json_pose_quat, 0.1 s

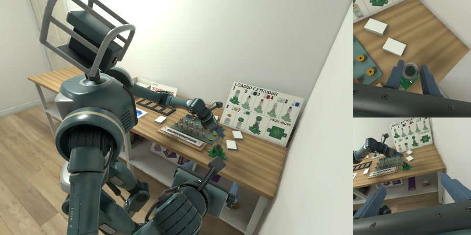R 370 -353 1130, 54 73 -41, 78 -62 -7, 110. L 572 70 949, 67 -3 -74, -5 -100 -1, 34. Base. Camera 219 -679 1510, 14 84 -52, 99 -13 4
{"right": {"position": [0.370, -0.353, 1.130], "rotation": [0.261, -0.763, -0.350, -0.476], "gripper": 0.110}, "left": {"position": [0.572, 0.070, 0.949], "rotation": [0.006, 0.933, -0.024, 0.359], "gripper": 0.034}, "base": [0.000, 0.000, 0.000]}

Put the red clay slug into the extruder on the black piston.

{"right": {"position": [0.370, -0.353, 1.129]}, "left": {"position": [0.572, 0.070, 0.953]}}
